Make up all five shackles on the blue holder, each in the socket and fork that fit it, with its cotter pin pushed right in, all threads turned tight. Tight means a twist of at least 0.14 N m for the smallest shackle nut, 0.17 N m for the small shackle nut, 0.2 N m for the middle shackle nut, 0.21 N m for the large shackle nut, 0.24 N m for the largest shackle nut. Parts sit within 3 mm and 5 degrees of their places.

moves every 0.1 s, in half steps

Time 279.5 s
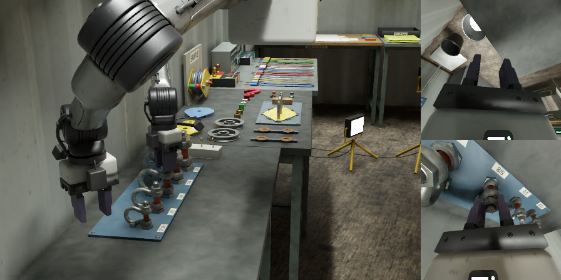C518 R463625587500600500550500414027e460537657 L438608479501600500583499556039e471518418

R498506500500622500500
R500506500500620502500
R500506500500622502500
R498506500500622500500
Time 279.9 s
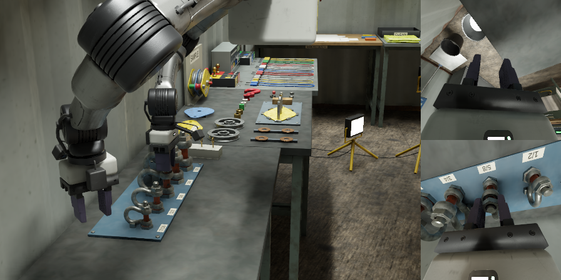C518 R463625587500600500466500406027e471548662 L438608479501600500583499556039e471518418

R498506500500622500500
R500506500500620500500
R500506502500622502500
R500506502500622500500
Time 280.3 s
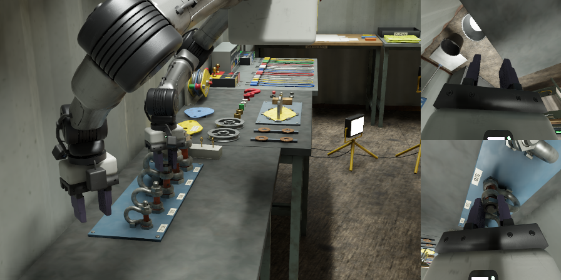C518 R463625587500600500406500466027e482558663 L438608479501600500583499556039e471518418

R500506500500622500500
R500506500500622500500
R500506500500620500500e551538488
R500506500500620500500
